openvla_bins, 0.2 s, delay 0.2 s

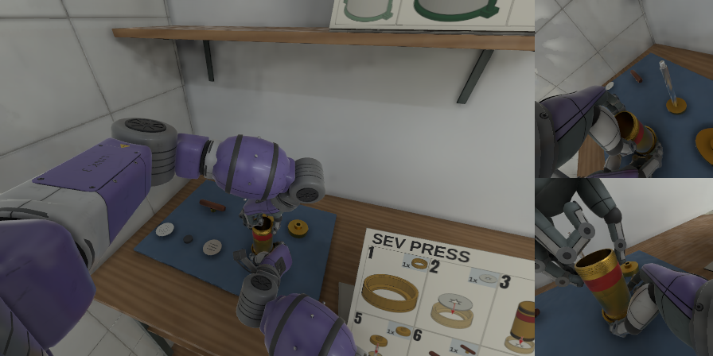R -8 210 634, -38 13 92, 87 -29 40, 39, tips 15 9 124, 16 82 125, 6 45 63, -10 44 56. L -14 130 586, 0 81 59, 92 23 -31, 48, tips 15 -14 124, 24 -77 126, 7 -77 126, -10 -43 56. Base. Camera 573, 0 -80 -59

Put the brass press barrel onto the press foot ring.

128 128 128 128 128 128 64 128 128 128 128 128 128 128 128 128 128 128 128 128 129 129 128 128 128 88 128 128 128 128 128 128 128 128 128 128 128 128 128 128 128
